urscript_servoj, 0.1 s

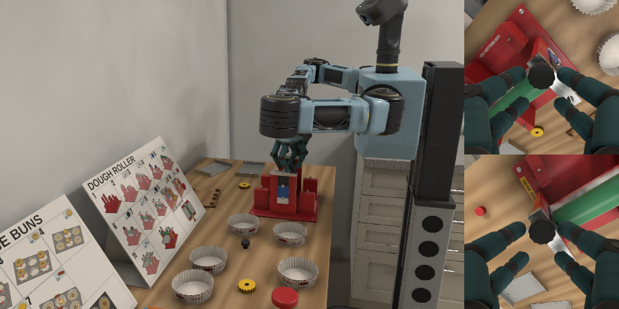R joints 98 41 -96 131 95 -85 29, 326 -91 180, -1 1 -100, 50 87 0, 30, tips 18 -23 131, 19 24 131, -19 22 131, -19 -22 131. L joints 94 38 -92 131 93 -88 -39, 322 79 181, 0 0 -100, 66 75 0, 29, tips 19 22 131, 19 -23 131, -19 -21 131, -19 22 130. Torso joints 705. Base. Camera 159 1257 612, 27 -91 -32, -96 -28 -2
servoj([1.7153, 0.7161, -1.6743, 2.2853, 1.6517, -1.4883, 0.5144]) # right
rq_move(186) # right
set_thumb([0.018, -0.023, 0.131]) # right
set_index([0.019, 0.024, 0.131]) # right
set_middle([-0.019, 0.022, 0.131]) # right
set_ring([-0.019, -0.022, 0.131]) # right
servoj([1.6442, 0.6714, -1.6067, 2.2802, 1.6166, -1.5388, -0.6887]) # left
rq_move(188) # left
set_thumb([0.019, 0.022, 0.131]) # left
set_index([0.019, -0.023, 0.131]) # left
set_middle([-0.019, -0.021, 0.131]) # left
set_ring([-0.019, 0.022, 0.130]) # left
set_torso([0.705])
set_base([0.000, 0.000, 0.0000])

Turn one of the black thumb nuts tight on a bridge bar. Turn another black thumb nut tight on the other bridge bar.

servoj([1.6979, 0.6574, -1.6635, 2.2496, 1.6383, -1.4983, -0.1589]) # right
set_index([0.019, 0.023, 0.131]) # right
servoj([1.6463, 0.7241, -1.6166, 2.2895, 1.6140, -1.5278, -0.0344]) # left
rq_move(186) # left
set_thumb([0.019, 0.023, 0.132]) # left
set_middle([-0.019, -0.023, 0.131]) # left
set_ring([-0.019, 0.023, 0.130]) # left
set_torso([0.706])
set_base([0.000, 0.000, 0.0001])
